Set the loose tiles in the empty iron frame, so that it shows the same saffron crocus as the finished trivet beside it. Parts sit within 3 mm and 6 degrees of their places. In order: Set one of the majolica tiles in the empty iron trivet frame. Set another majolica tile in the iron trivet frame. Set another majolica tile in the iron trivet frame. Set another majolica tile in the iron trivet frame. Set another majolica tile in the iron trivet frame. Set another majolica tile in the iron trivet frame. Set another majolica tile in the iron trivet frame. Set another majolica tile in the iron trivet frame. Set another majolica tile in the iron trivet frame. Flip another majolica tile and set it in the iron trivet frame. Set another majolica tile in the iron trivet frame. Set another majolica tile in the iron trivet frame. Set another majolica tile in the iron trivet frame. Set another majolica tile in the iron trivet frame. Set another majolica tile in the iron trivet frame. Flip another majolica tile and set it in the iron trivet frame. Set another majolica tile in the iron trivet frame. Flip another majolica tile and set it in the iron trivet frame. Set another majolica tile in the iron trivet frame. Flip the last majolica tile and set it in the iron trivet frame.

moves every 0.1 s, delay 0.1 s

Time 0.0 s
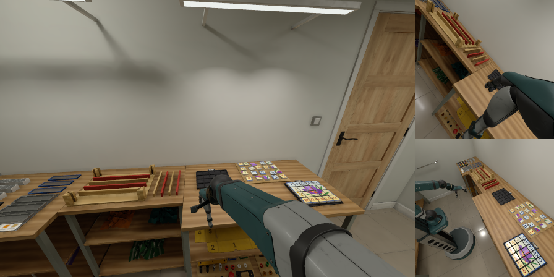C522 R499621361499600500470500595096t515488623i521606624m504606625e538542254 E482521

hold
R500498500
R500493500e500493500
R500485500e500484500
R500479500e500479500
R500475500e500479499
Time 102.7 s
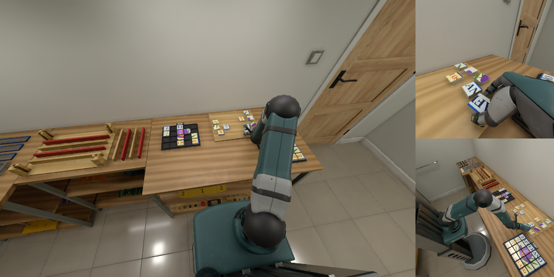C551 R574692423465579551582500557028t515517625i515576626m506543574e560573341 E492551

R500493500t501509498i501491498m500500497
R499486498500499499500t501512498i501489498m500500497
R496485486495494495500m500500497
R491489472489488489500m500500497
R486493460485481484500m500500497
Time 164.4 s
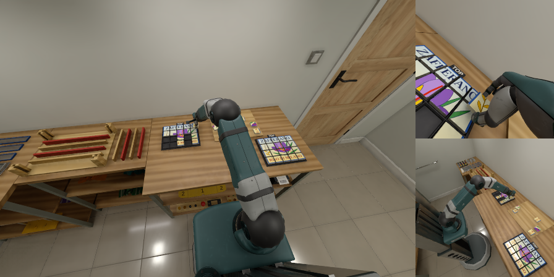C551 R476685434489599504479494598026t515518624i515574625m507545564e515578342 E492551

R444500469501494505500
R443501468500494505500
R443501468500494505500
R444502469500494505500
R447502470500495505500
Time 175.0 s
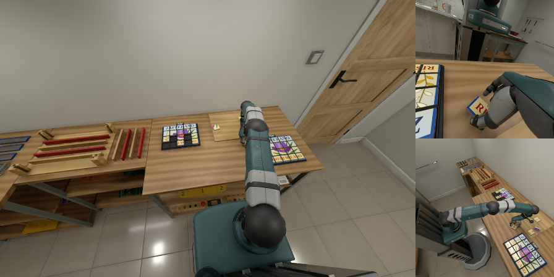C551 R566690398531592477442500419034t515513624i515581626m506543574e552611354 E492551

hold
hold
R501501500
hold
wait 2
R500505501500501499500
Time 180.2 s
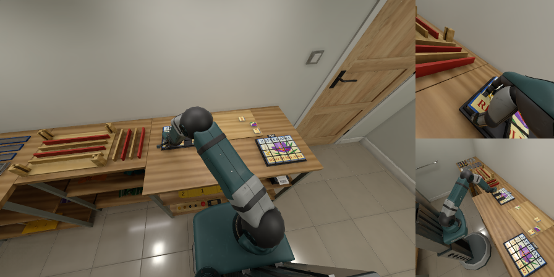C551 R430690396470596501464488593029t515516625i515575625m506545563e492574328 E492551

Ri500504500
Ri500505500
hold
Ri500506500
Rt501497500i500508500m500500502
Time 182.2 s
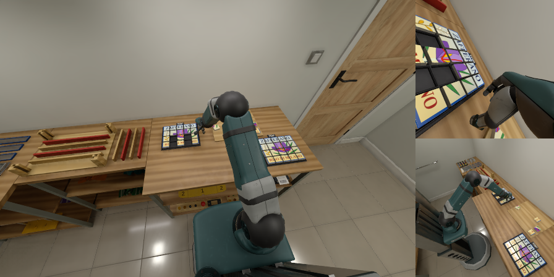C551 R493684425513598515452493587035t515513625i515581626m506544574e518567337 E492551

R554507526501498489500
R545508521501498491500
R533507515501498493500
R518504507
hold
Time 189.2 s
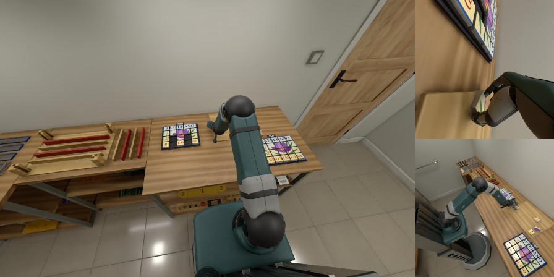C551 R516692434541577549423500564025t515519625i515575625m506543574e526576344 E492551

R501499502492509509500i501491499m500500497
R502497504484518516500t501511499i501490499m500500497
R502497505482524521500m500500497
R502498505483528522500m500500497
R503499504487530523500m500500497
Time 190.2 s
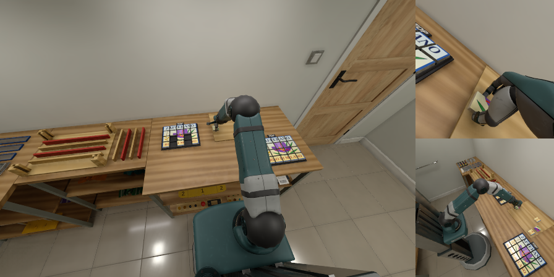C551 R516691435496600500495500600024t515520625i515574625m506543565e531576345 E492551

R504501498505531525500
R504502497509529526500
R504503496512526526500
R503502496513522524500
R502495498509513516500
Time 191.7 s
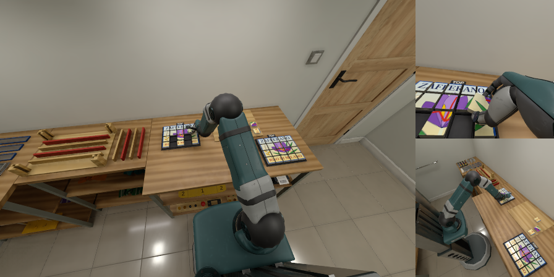C551 R471683419450585517519492598025t516520624i515574625m506545563e514569337 E492551

R431505478502482494500
R443507482502486495500
R459508486502490497500
R477505492501495499500
hold
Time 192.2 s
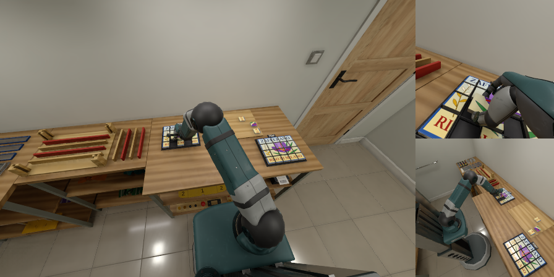C551 R442686410455589507493488599025t516519624i515574625m506545563e500574333 E492551

hold
hold
R500503500500499499500
R500507500501498498500
R500508500
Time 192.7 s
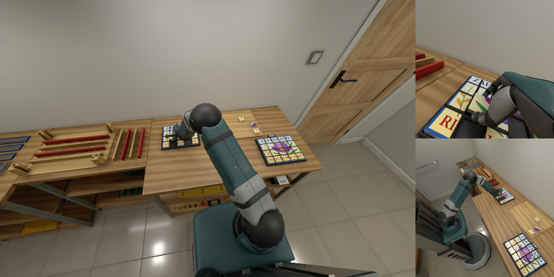C551 R441687410455589507491488599025t516519624i515574625m506545563e499575333 E492551

R500506500t499508499i501492499
Rt500503500i501497500
R500502500t500499500i500501500
Rt501497500i500503500
Rt501496500i500504500
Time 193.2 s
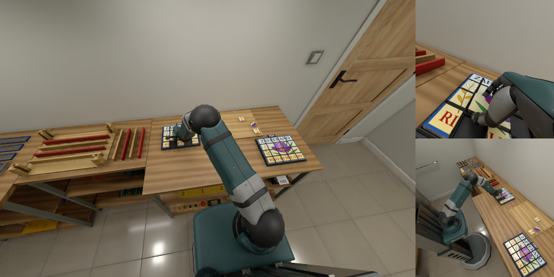C551 R441690410456589507491487599027t515518624i515575626m506545563e498577334 E492551

hold
hold
hold
R500499500t500498500i500503500m500499502
R500496500t499498500m500499505
R503492500500500499500t499499500i500501500m500500506
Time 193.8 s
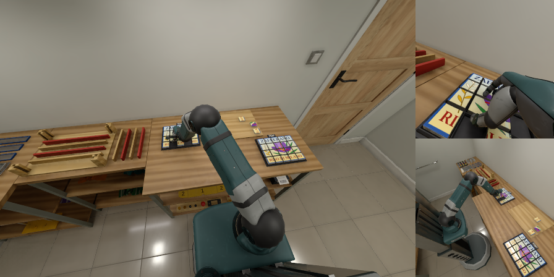C551 R441690410456589507491488599033t516514624i515580626m506545564e498577334 E492551

R518490504501500497500m500500506
R536490508502501494500m500500506
R552490512503501492500m500499505
R562491515503501490500
R566493516502502489500
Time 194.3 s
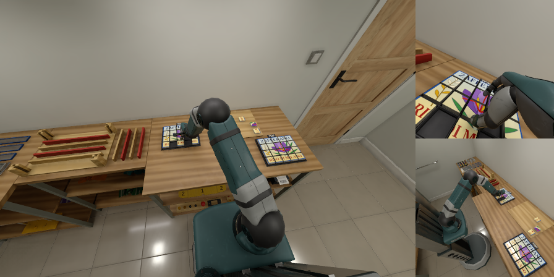C551 R455685413463592510490486598034t515513624i515580626m506544573e505571334 E492551

R567495516502502489500
R567496516502501488500
R568497516501501488500
R568497517501502489500
R568498517501502489500
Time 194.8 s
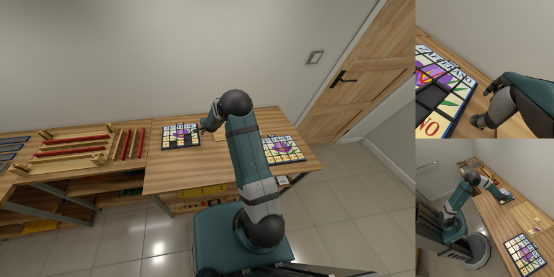C551 R494682422485598514490484598034t515513624i515580626m506544574e520565336 E492551

R569499517500501489500
R568500516499501489500
R568501516499501489500
R568501517499501489500
R569502516498500489500
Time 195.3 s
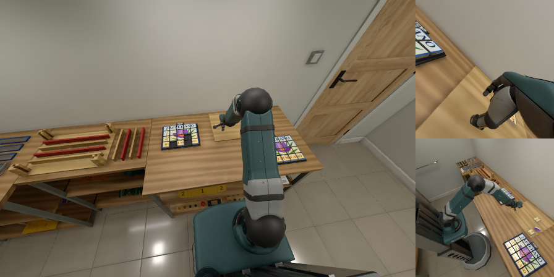C551 R530683431505599514489487599034t515513624i515580626m506544574e535566339 E492551

R569503516497500489500
R568504516497500490500
R568504517498500490500
R568506516497499490500
R566507515497499491500
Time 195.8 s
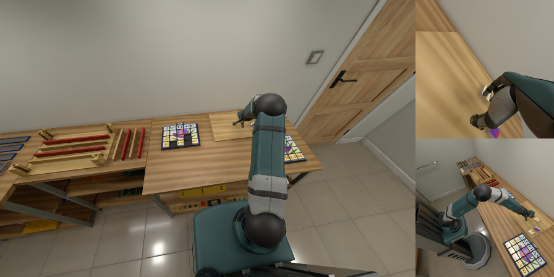C551 R567684439524597509487494599034t515513624i515580626m506544574e550573342 E492551

R554508512497499493500
R539508509498499494500
R521504504
R508501501
hold
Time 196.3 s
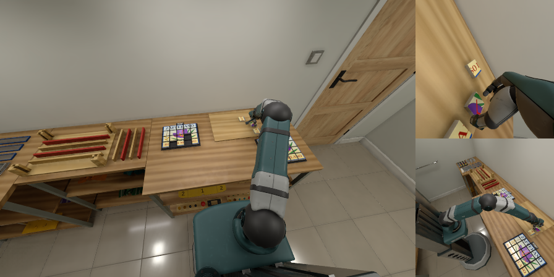C551 R588688444533594505485500599034t515513624i515580626m506544574e560583345 E492551

hold
R500506500
R500511500t500501500i500499500
R500510500t500505500i500495500m500500499
R500505500m500500501
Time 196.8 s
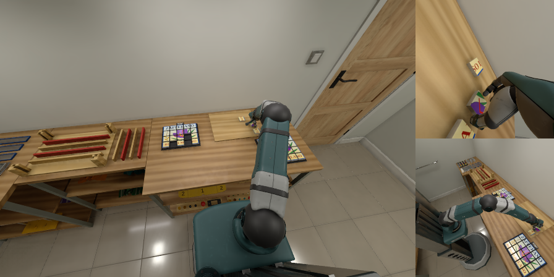C551 R588691444533594505485500599033t515514624i515580626m506544574e560585346 E492551

R500502500t500512500i500488500
Rt500511500i500487500m500500501
Rt500500499i500498500
Rt500504499i501495498m500500499
Rt501508498i502491497m500500497
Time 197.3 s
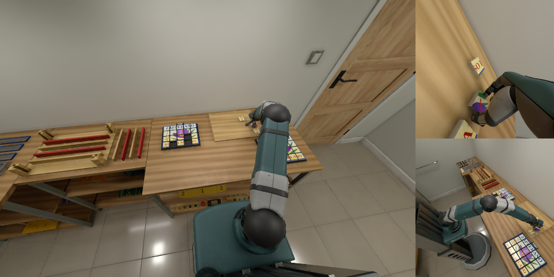C551 R588691444533594505485500599026t515518625i515574626m506544575e560586346 E492551

R500499500t501511498i502490497
R500493500i501491498m500500497
R499486498500501501500t501511498i501490498m500500497
R494484487500504504500m500500497
R489487473501508507500m500500497
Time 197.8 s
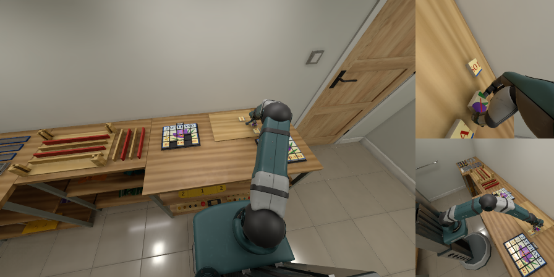C551 R588688443532595505487500599024t515519624i516573625m507544570e560584346 E492551

R483490460501512511500
R479493451501516514500m500500497
R478496447501517515500
R478499446501517515500m500500497
R478503447501517514500
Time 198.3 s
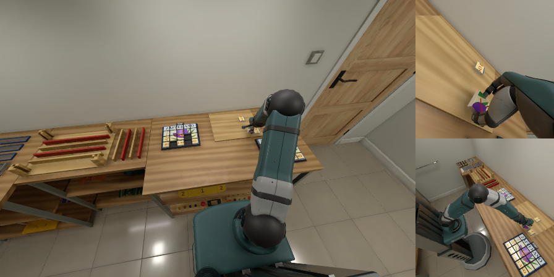C551 R577684419511599502512496599024t515519624i516573625m507544566e557566336 E492551

R479506449500516514500m500501498
R483508460500513511500
R488509472500509508500
R494511486
R498513495
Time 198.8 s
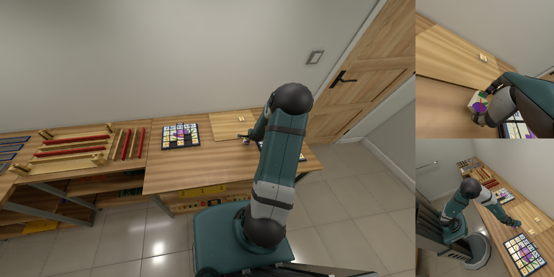C551 R567688398492600504536499593025t515519624i516573625m507545564e555557330 E492551

R499513500
R500511500
R500508500
R500505500t500508499i500492499m500500499
Rt500503500i500497500
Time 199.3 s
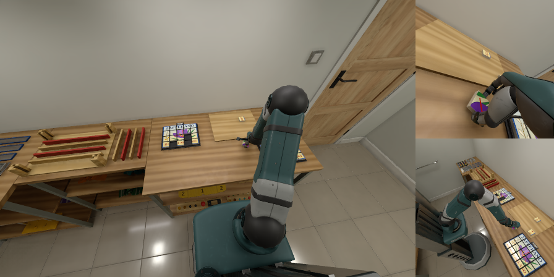C551 R567693398492600503535500594025t516519624i516573625m507545564e555561333 E492551

Rt499499500i500501500m500500501
Rt500497500i501503500m500500501
R500500500t500496500i501504500
Rt500497500
Ri500502500m500499503
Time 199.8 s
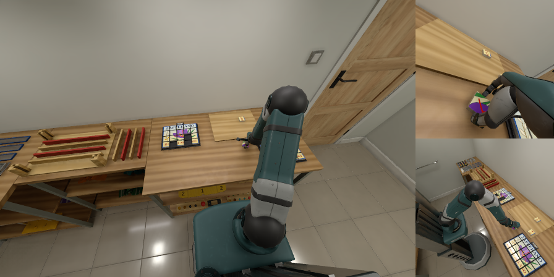C551 R567694398492600503535500594029t515516624i516576625m507545564e555561333 E492551

Ri499501500m500499506
R500499500t500498500i499503500m500499507
R500491500m500500506
R500484500499499500500t500499500i500501500m500500504
R499484501493490495500m500500503
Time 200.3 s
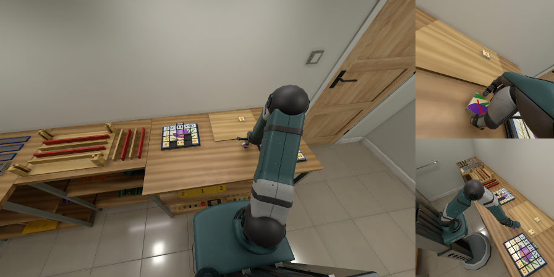C551 R567691398492600503535500594034t515513624i515580625m507543572e555560332 E492551

R498487503487479489500
R496490504482469486500
R496492503479462485500
R496495502478458486500
R496497502478456488500
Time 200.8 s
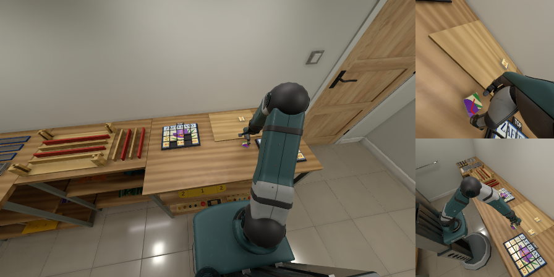C551 R567685398519595477489525596033t515513624i515580625m507543574e552557330 E492551

R495498502479456491500
R496498500480455494500
R497499499480455496500
R498500498481455499500
R499501498481454502500
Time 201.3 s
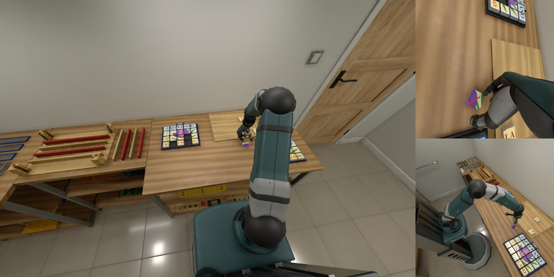C551 R566684398553581475432558544033t515513624i515580625m507543574e550564336 E492551

R499501498481454505500
R500502498482454508500
R501503498482455511500
R502503498482457514500
R503504499482458518500
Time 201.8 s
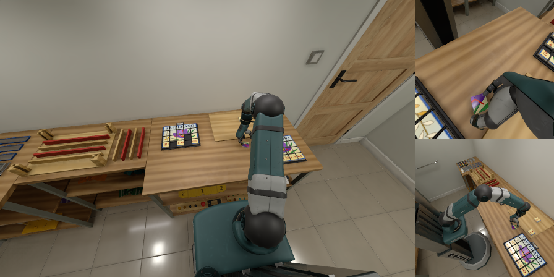C551 R566685398556583494421551467033t515513624i515580625m507543574e549575344 E492551

R503506500483459521500
R503508500484462524500
R502509500487469522500
R501509501491479517500
R500506501495489509500
